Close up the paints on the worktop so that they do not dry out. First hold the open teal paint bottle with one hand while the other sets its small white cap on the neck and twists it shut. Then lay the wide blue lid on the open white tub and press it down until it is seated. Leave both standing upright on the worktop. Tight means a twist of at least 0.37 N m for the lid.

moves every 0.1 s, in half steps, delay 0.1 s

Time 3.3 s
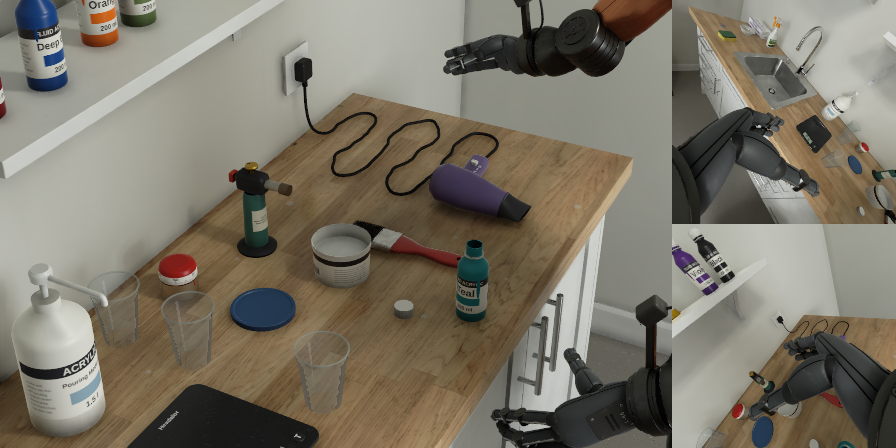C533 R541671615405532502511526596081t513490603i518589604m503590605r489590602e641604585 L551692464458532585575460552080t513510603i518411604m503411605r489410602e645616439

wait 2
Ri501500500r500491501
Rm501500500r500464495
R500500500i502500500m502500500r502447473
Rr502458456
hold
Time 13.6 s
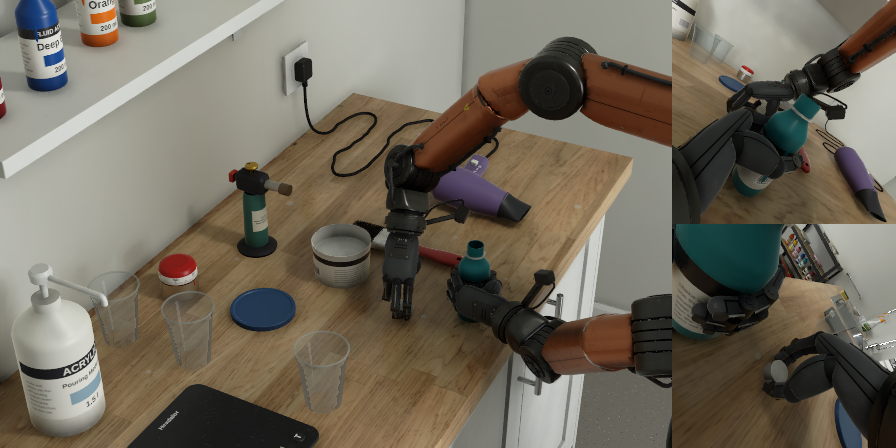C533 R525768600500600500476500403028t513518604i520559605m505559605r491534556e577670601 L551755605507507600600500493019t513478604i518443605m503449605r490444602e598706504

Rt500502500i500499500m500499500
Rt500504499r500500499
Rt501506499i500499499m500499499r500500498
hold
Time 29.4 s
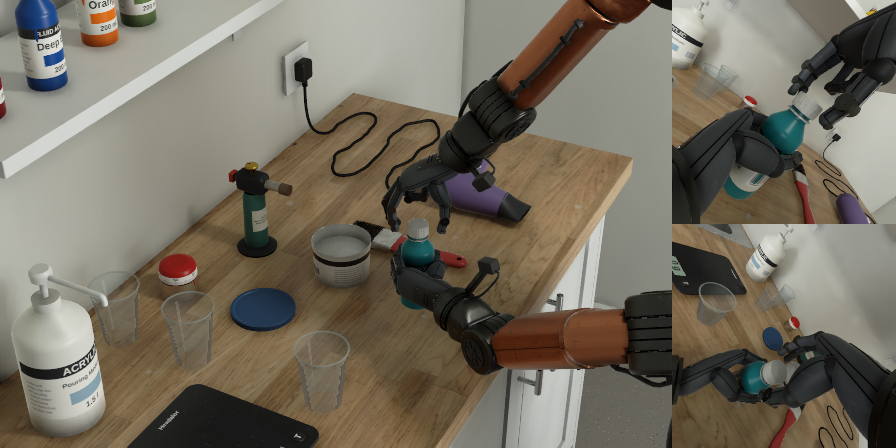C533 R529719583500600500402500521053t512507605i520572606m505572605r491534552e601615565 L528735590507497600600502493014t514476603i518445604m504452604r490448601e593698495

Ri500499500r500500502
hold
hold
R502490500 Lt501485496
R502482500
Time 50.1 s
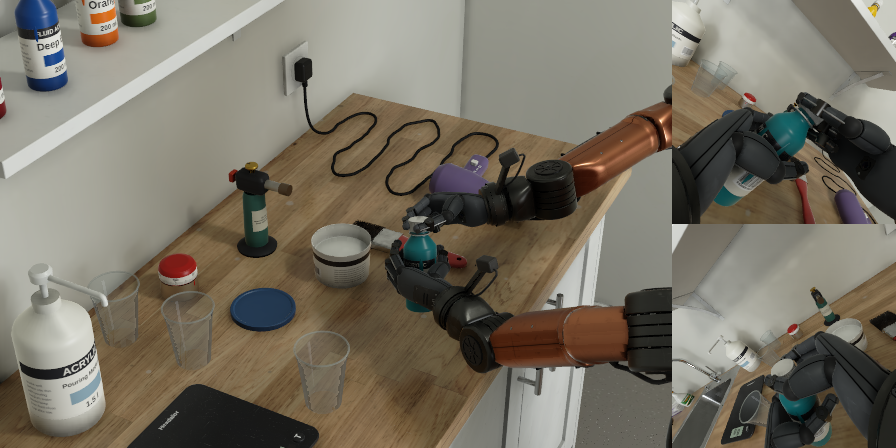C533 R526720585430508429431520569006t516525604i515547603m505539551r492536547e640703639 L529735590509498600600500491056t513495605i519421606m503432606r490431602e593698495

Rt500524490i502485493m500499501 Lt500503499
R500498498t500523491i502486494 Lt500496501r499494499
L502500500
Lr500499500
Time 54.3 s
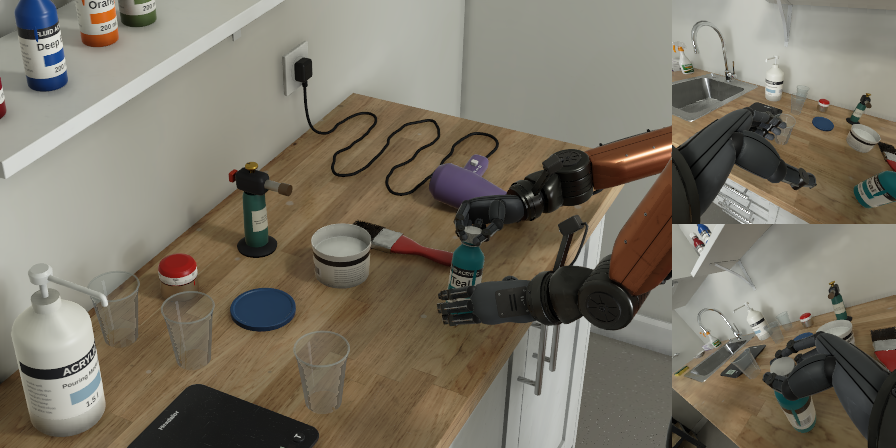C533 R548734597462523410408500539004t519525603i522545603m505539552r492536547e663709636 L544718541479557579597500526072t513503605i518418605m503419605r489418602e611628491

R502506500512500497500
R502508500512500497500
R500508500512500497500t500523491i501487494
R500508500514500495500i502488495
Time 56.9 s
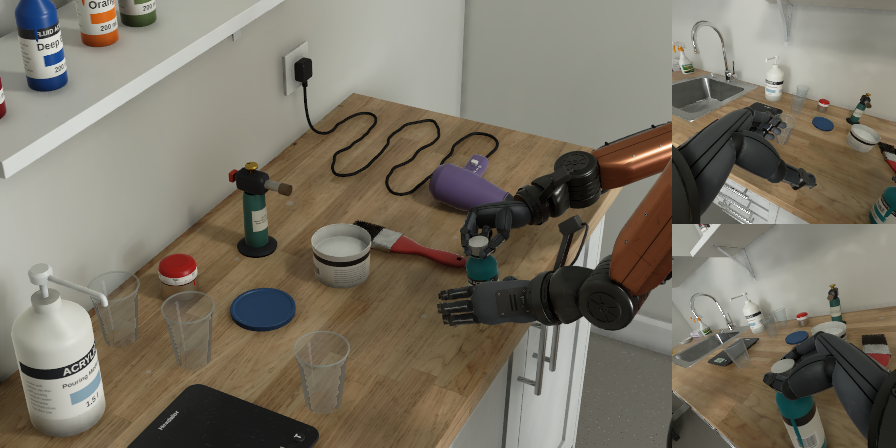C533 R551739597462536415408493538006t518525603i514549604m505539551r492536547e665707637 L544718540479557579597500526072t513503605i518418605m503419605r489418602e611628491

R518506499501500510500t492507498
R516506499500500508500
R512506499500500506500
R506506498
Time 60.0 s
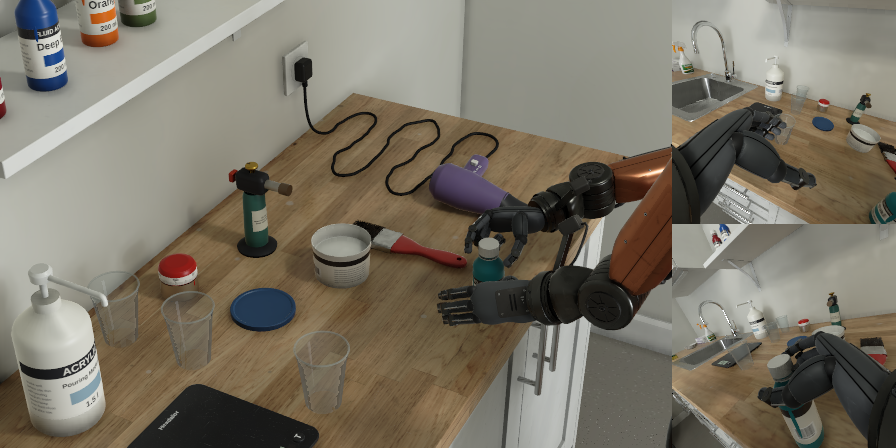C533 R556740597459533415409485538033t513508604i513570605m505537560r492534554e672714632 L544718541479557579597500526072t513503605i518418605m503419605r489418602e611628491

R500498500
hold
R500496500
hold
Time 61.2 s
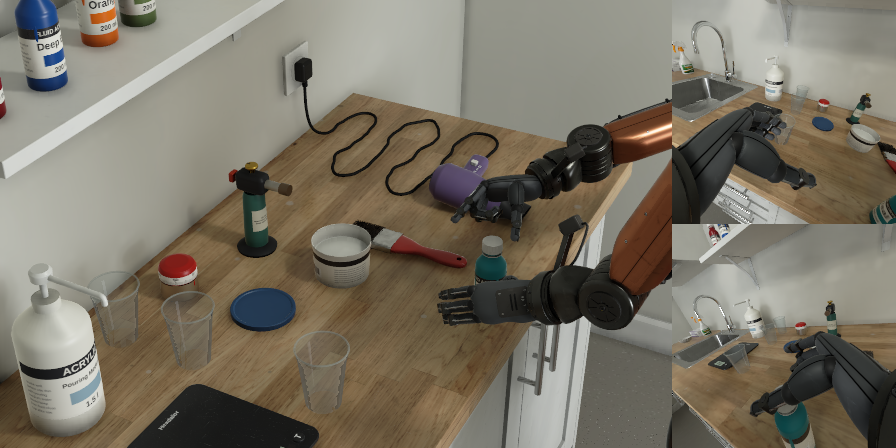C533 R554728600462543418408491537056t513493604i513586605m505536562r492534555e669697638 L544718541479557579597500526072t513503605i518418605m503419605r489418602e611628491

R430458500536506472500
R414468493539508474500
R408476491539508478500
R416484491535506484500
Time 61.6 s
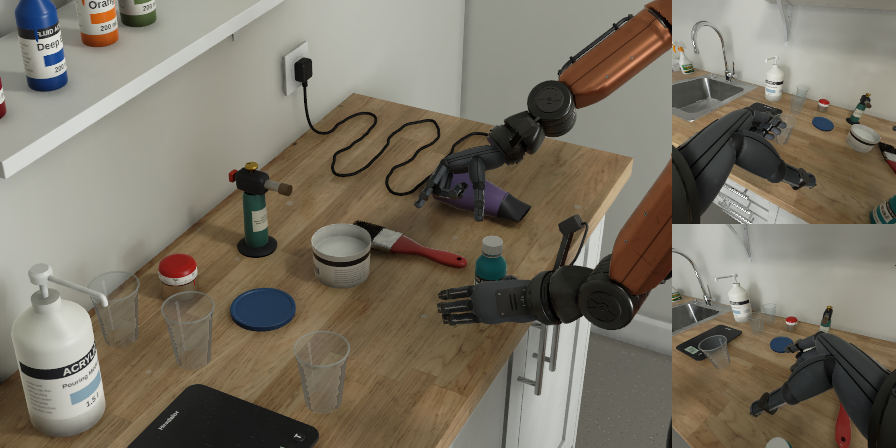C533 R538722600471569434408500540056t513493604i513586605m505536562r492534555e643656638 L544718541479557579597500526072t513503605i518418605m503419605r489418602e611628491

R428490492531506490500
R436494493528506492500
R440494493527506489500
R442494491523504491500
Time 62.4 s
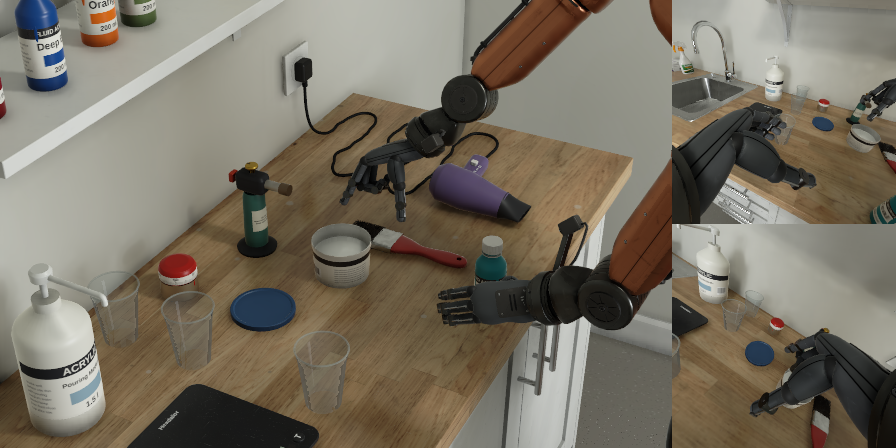C533 R511721598480592466411498546056t513493604i513586605m505536562r492534555e602629603 L544718541479557579597500526072t513503605i518418605m503419605r489418602e611628491

R436498491525506491500
R430500492525504491500
R418506498523504491500
R410512503518504493500e431570434
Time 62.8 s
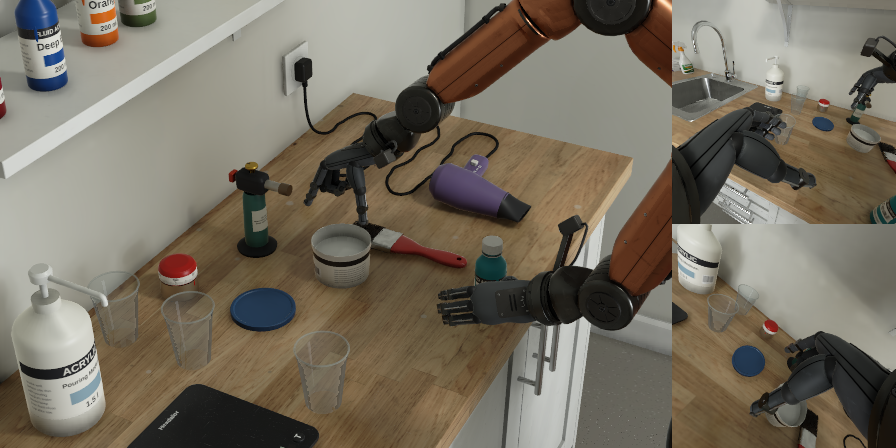C533 R497721597485597483413495549056t513493604i513586605m505536562r492534555e587631582 L544718540479557579597500526072t513503605i518418605m503419605r489418602e611628491

R409518509512502497500e441584473
R417524516
R429522516502500500500
R443518513
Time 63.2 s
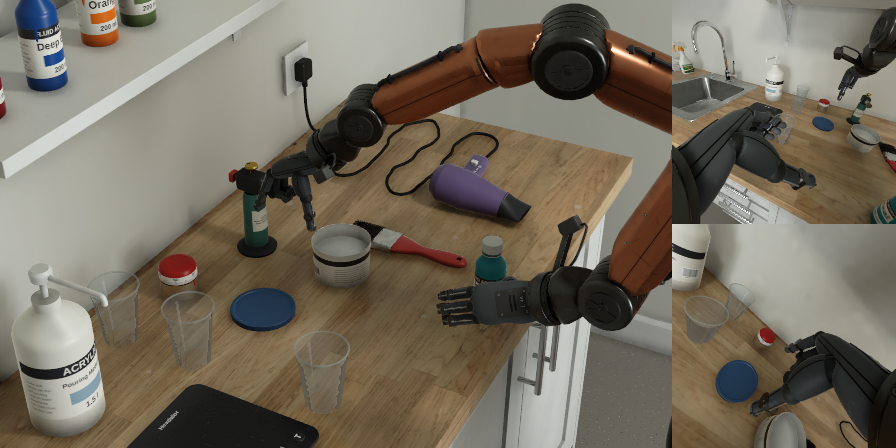C533 R478725600488599490413495549056t513493604i513586605m505536562r492534555e574648574 L543718541479557579597500526072t513503605i518418605m503419605r489418602e611628491

R460512508
R476506505
hold
hold
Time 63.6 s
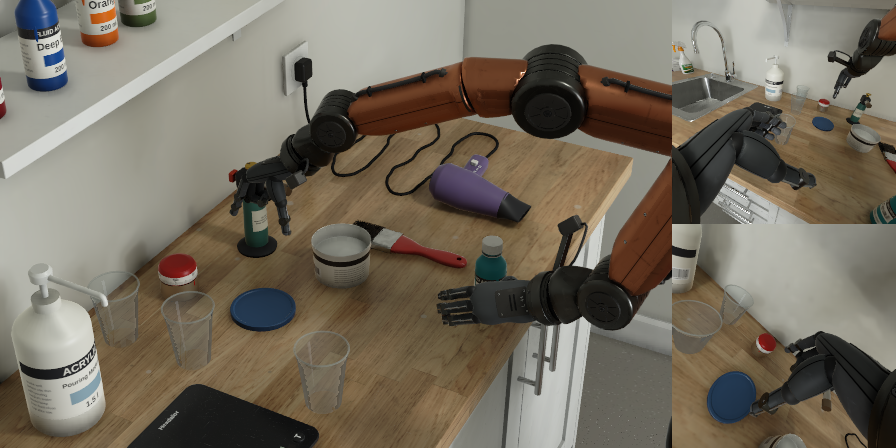C533 R470728602488599490413494549056t513493604i513586605m505536562r492534555e570663576 L543718541479557579597500526072t513503605i518418605m503419605r489418602e612628491

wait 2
Ri500501500
Rt500495499i501506498m499502508r500500503
Rt499487494i502514493m498516525r499504520
Rt499481489i504519489m498550533r497532540
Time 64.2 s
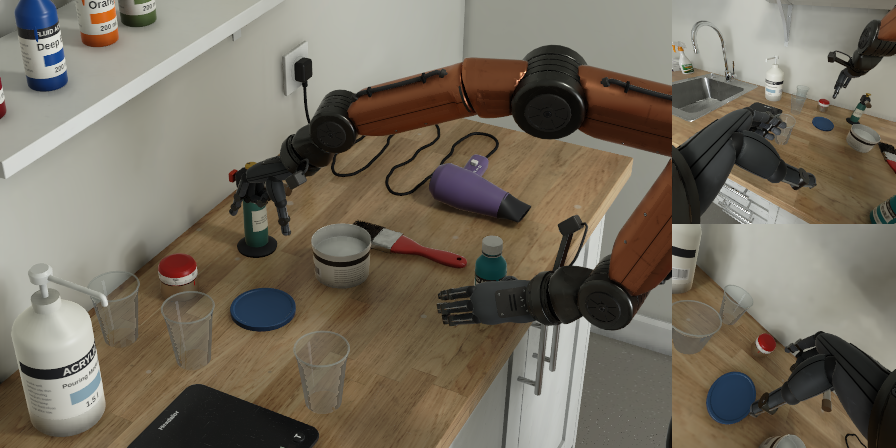C533 R470728602488599491413494549058t513491604i513587604m505536564r492534556e569663576 L544718541479557579597500526072t513503605i518418605m503419605r489418602e611628491

Rt500482487i504517488m499568519r496565532
Rt500488490i503513490r498567512
Ri501508492r501543494
Rt501498498i500503496m500511495r502516494
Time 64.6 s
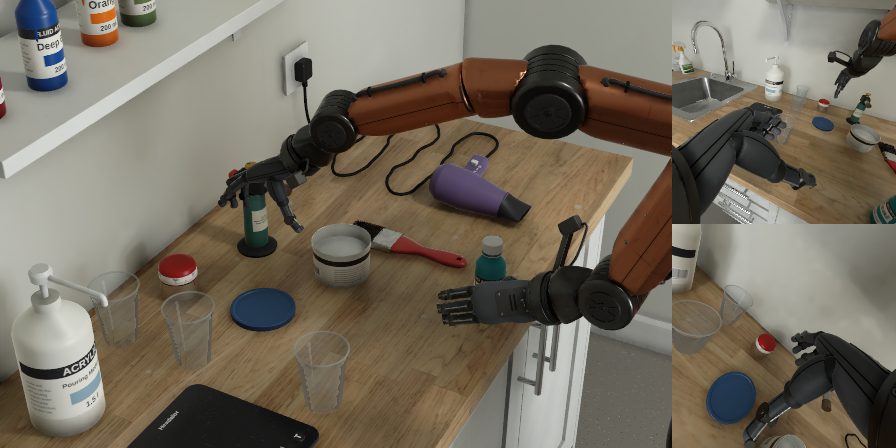C533 R470728602488599491413494549081t512471591i517607593m503600596r488590597e569663576 L544718541479557579597500526072t513503605i518418605m503419605r489418602e611628491

Rr501509495
R500502500 L500502500
R500510500r500504497e500514500 L500510500e502510506
R500526500e500526500 L500524500e502524504
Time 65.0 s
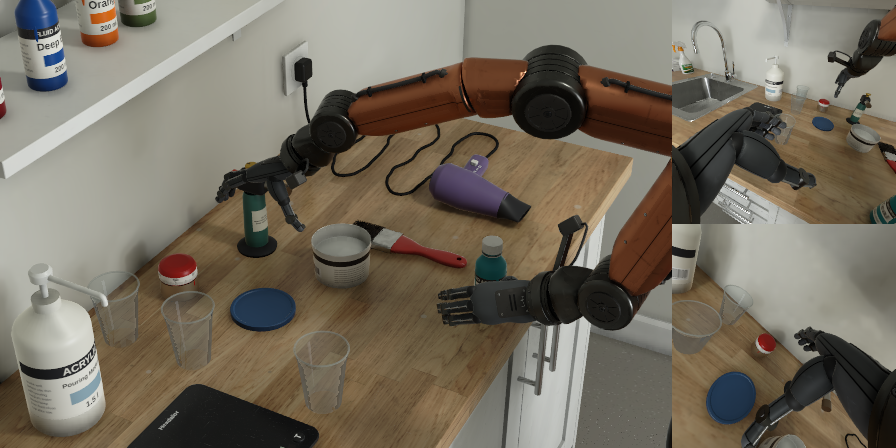C533 R470728602488599491413494549081t513469589i517610589m503610591r490609589e569663576 L544718541479557579597500526072t513503605i518418605m503419605r489418602e611628491

R502540500e500538500 L502538500e500538502
R502548500e498546500 L500548500e496546502
R500550500e498548500 L500552500e496550504
R500546500e500546500 L500546500e498546502
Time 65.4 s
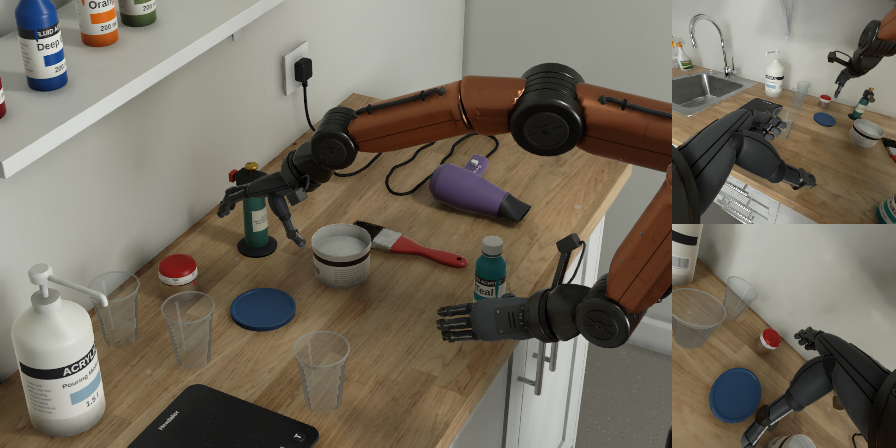C533 R470736602488599491413494550081t513469589i517610589m503610591r490611588e569671576 L544726541479557579597500526072t513503605i518418605m503419605r489418602e611636492

R500542500e500544500 L502542500e500542500
R502540498e500542500 L502540500e500540500
R502540498e500542500 L502540498e500540500
R500540500e500542500 L500540500e500542500
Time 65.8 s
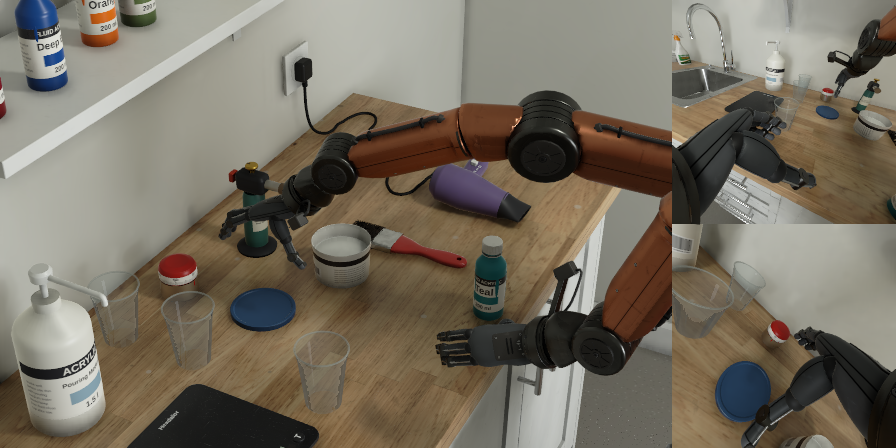C533 R470746602488599491413494550081t513469589i517610589m503610591r490611588e569681576 L544736541479557579597500526072t513503605i518418605m503419605r489418602e611646492

R500538500e500542500 L500538500e500540500
R502536500e500540500 L500536500e502538498
R502528500e502536500 L502528500e506534496
R500514500 L502516500
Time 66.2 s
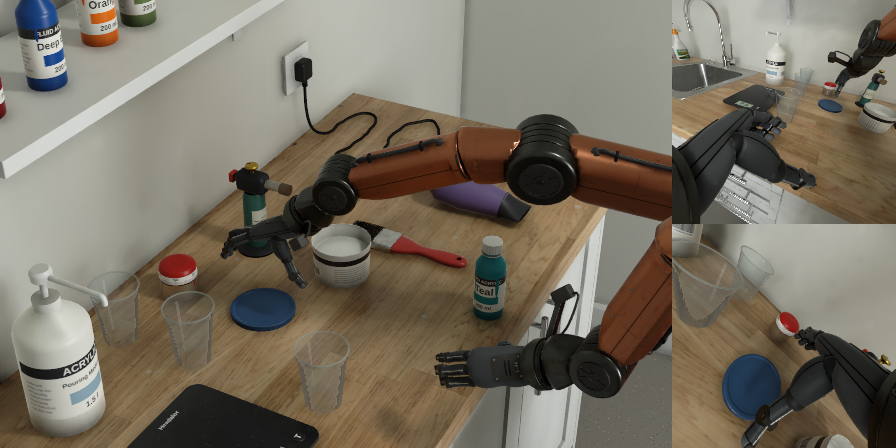C533 R470755602488599491413494549081t513469589i517610589m503610591r490611588e569689576 L543745541479557579597500526072t513503605i518418605m503419605r489418602e611654492

hold
hold
hold
R502502500
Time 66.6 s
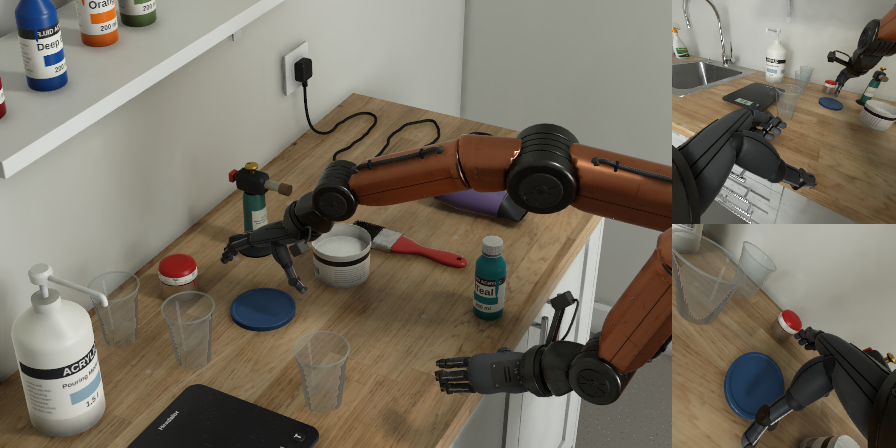C533 R470756602488599491413494549081t513469589i517610589m503610591r490611588e569692576 L544746541479557579597500526072t513503605i518418605m503419605r489418602e612657491

Rt499501501i500498502m500498502r500498502
R500504500502498498500t499504504i500495504m500495504r500495504
R498510500504494498500t500504504m500495504
R498522500506490496500t500504503i500496503r500496503
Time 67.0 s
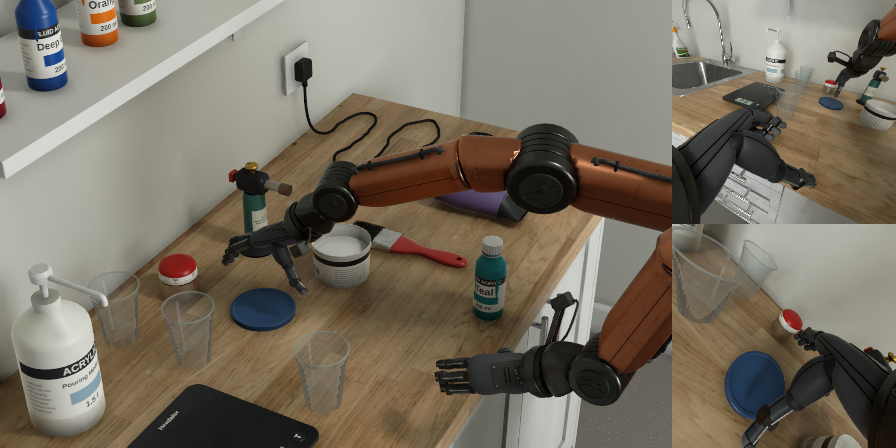C533 R470757602488599491413494549081t513470591i517608591m503608593r490609589e569692576 L544747541479557579597500526072t513503605i518418605m503419605r489418602e612657491

R496532498508486494500t500501500i501500500m500500499
R496536496508488494500t500498498i501500500m500499501r500500501
R498534498506492496500t500499499m500500501r500500501
R500530498504496498500t500502501i500498501m500499501
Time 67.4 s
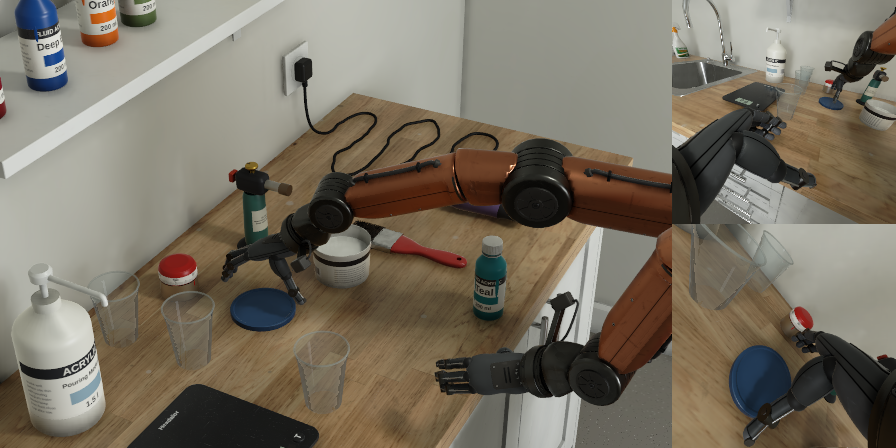C533 R469763602492600496409495541081t513473592i518605593m503606594r490605592e568699577 L544747541479557579597500526072t513503605i518418605m503419605r489418602e612657491

R500526500t500499499i500501500r500499500
R500520500t500500501
R500512502t500502502i500500501m500499501
R502508500t500506504i499496502m500497501
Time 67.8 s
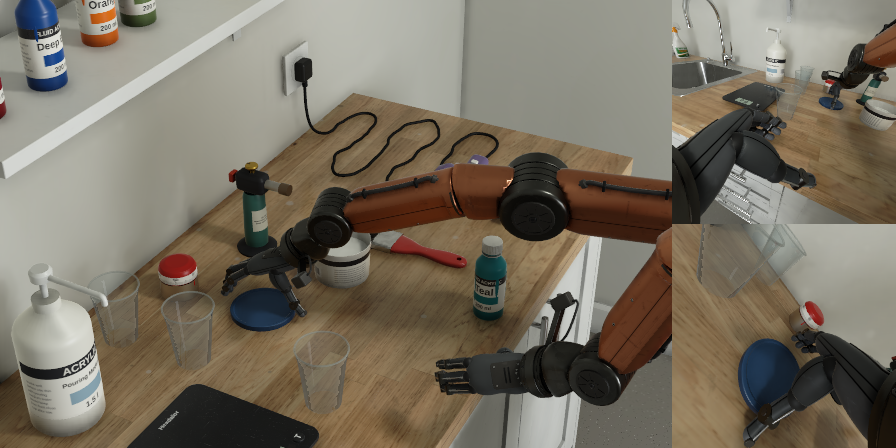C533 R469769602493600497408495539081t513472592i518606593m503605595r490605593e568704577 L544747541479557579597500526072t513503605i518418605m503419605r489418602e612657491

Rt500501500i500498501m500501500
Rt500499500
Rt500498499
hold
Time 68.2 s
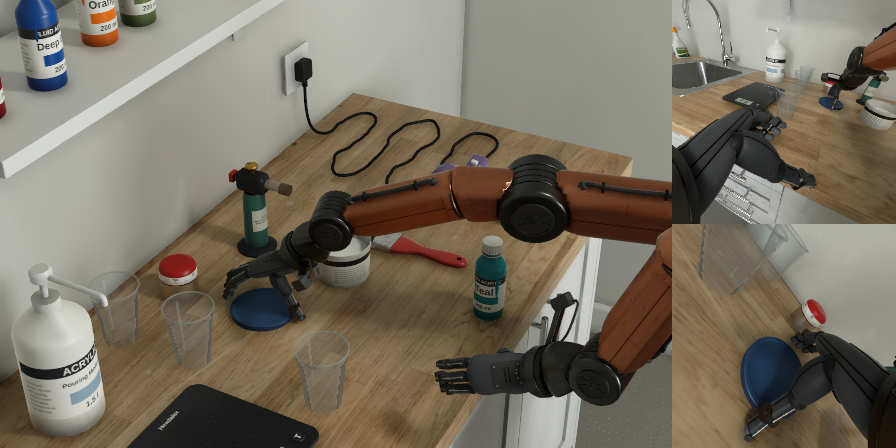C533 R469770602493600497408495539081t513475594i518603595m503605596r490605593e568704577 L544747541479557579597500526072t513503605i518418605m503419605r489418602e612657491

R500500500
R500502500
R500504500
hold
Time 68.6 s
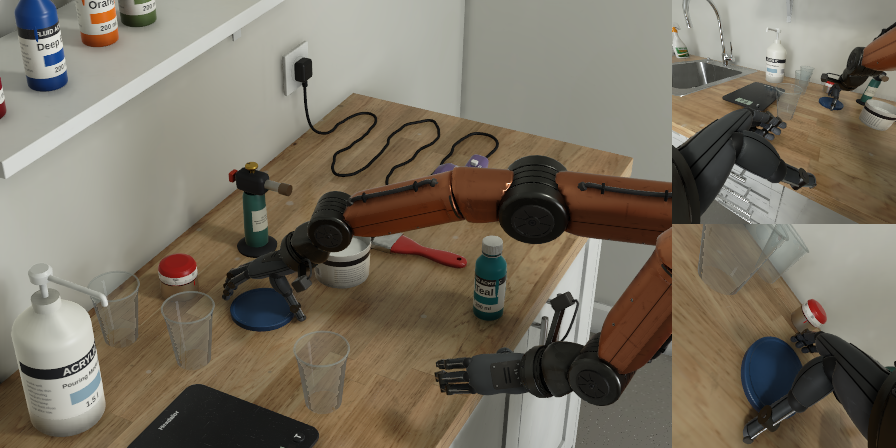C533 R469770602493600497408495539081t513474594i518604595m503605596r490605593e568705577 L544747541479557579597500526072t513503605i518418605m503419605r489418602e612657491

R500502500
R500502500
R500504500
R500504500t500501501i500499501m500497502r500498502
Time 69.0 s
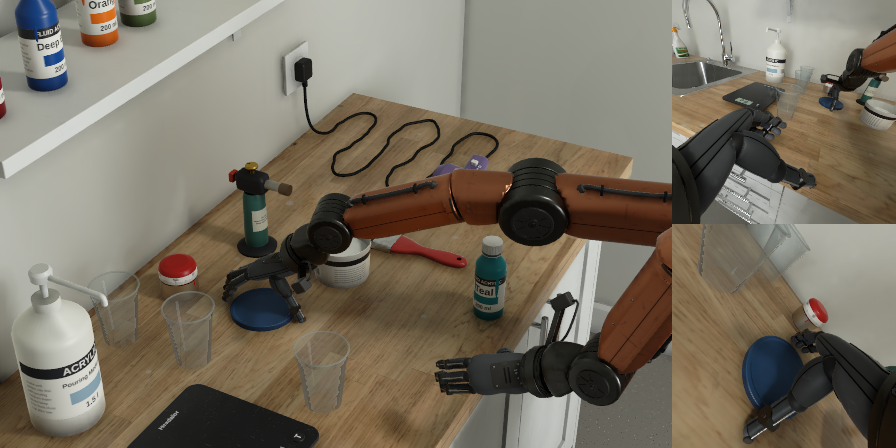C533 R469771602493600497408495539081t513474594i518604595m503605596r490605593e568706577 L544747541479557579597500526072t513503605i518418605m503419605r489418602e612657491

Rt500505503i500496503m500494503r500496503
Rt500505504m500494504r500495503
Ri500495503m500495503r500495503
Ri500495503m500496503r500496503
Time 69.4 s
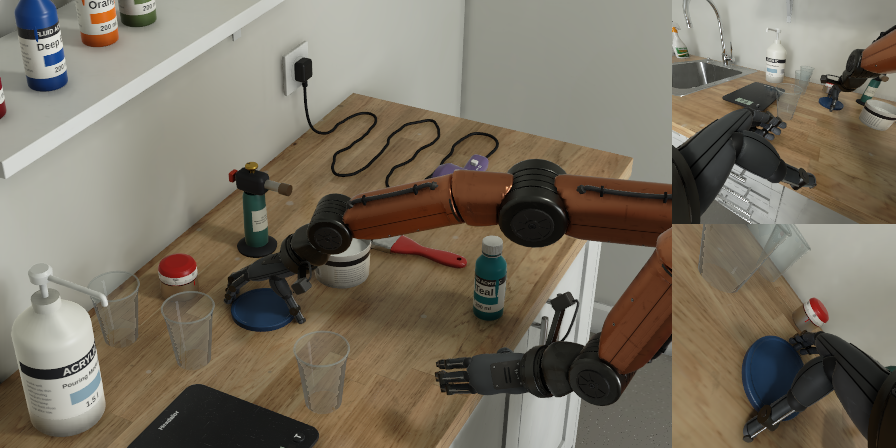C533 R469771602493600497408495539081t513475595i518600597m503600599r490600595e568706577 L544747541479557579597500526072t513503605i518418605m503419605r489418602e612657491

Rt500505503i500496503m500496503r500496503
Ri500497502m500496503r500496503
Rt500506503i500496503m500495503r500495503
Rt500507503i500495503m500494503r500495503
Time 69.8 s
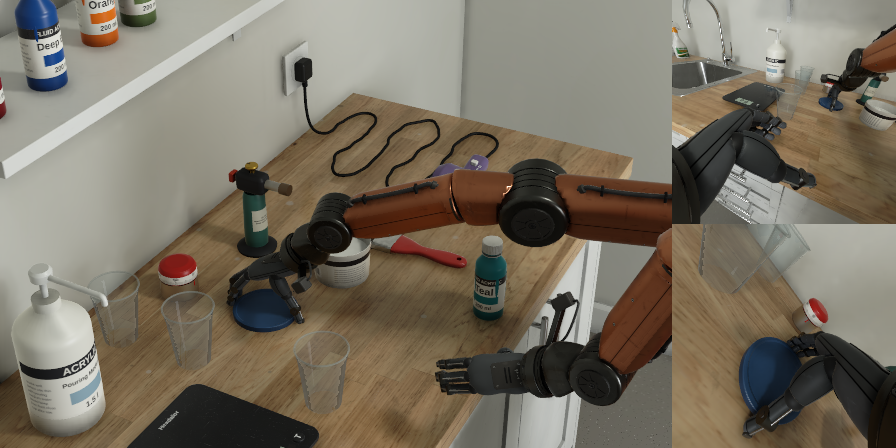C533 R469771602494600497408495539081t513477597i518596600m503596602r490595599e568706577 L544747541479557579597500526072t513503605i518418605m503419605r489418602e612657491

Rt500502501i500498501m500498500r500495502
Rt499505502i500497501m500497500
Rt499508503i500495501m500496500
R500506500r500499500
Rt499510504i500494503m500494502
Ri499494503
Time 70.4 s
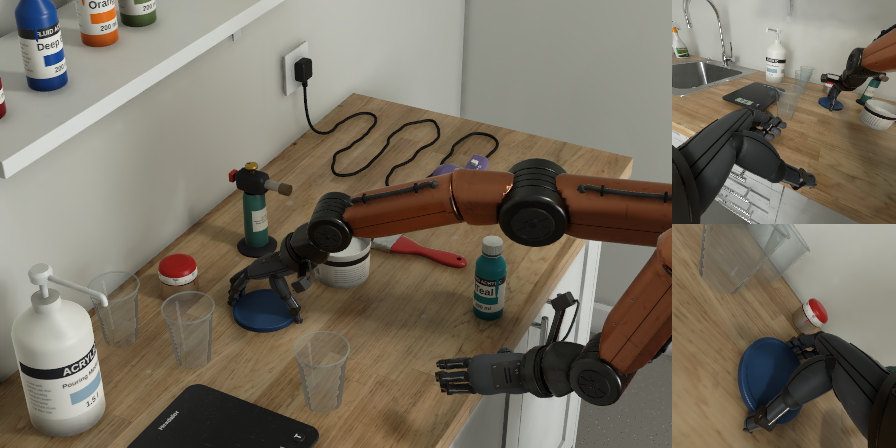C533 R469771602494600497408495539081t513480598i518594601m503595603r490591601e568706577 L544747541479557579597500526072t513503605i518418605m503419605r489418602e612657491

hold
hold
R500500500
R500498500
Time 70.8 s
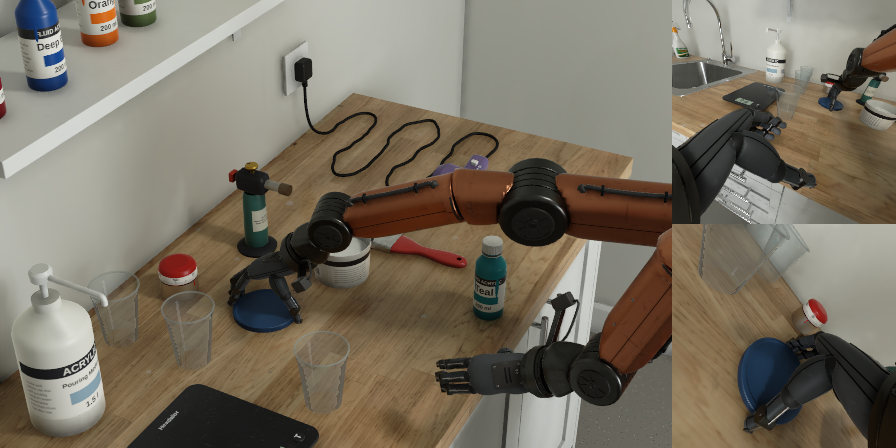C533 R469770602493600497408495539081t513480599i518594602m503594603r490591601e568706577 L544747541479557579597500526072t513503605i518418605m503419605r489418602e612657491

R500488500
R500474500
R504456500t498508502
R512444501500504500500
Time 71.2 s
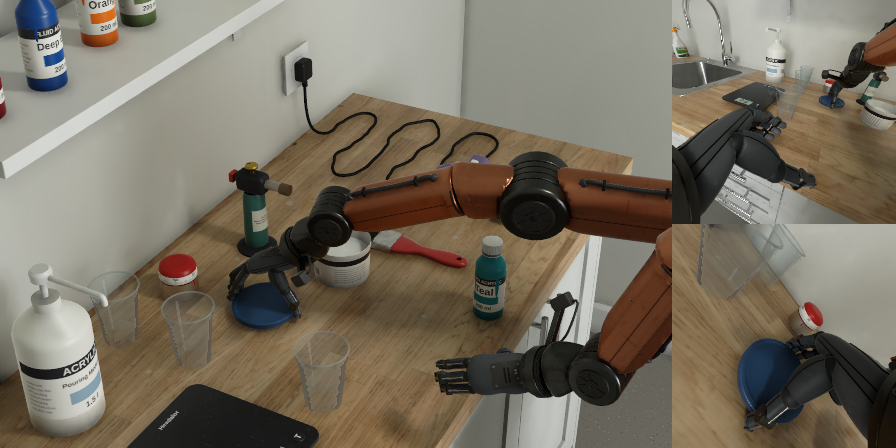C533 R469767601493600497408495539081t513481599i518594602m503595603r490591601e568703577 L544747541479557579597500526072t513503605i518418605m503419605r489418602e612657491

R522432499500508500500
R532426500500512500500
R544424500500516500500
R554430503500520500500
